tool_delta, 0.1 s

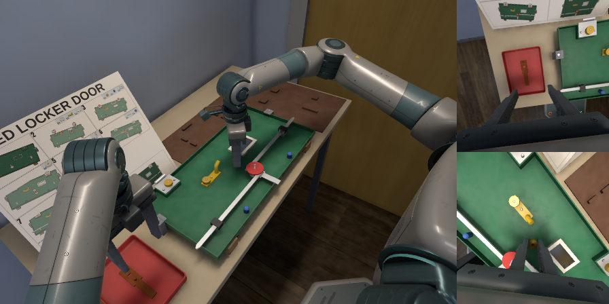R -4 657 658, 0 100 0, -9 0 100, 25. L -212 559 305, 0 100 0, 58 0 81, 80. Camera 686, -3 69 73, 100 5 0

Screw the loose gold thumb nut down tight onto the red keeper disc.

R477479464500500475476 L500500500500500500500
